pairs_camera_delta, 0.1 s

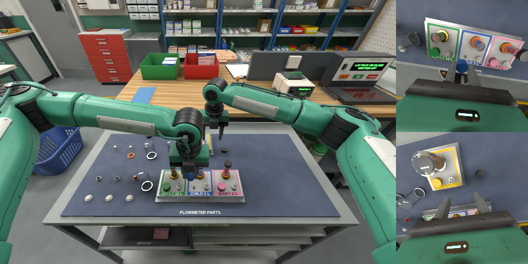R 58 20 658, 0 76 65, 100 1 0, 58. L -25 141 516, -1 75 67, 100 1 0, 27. Base. Head 0 41. Camera 575, 0 -75 -66

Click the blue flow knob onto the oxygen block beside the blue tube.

R: position x=-1 y=+0 z=+0 rotation rx=+0.1 ry=+0.0 rz=+0.0 | L: position x=+11 y=+19 z=+16 rotation rx=+0.1 ry=+0.3 rz=-0.3 grip=-11 | base forward=+0 left=+0 turn_left=+0.0
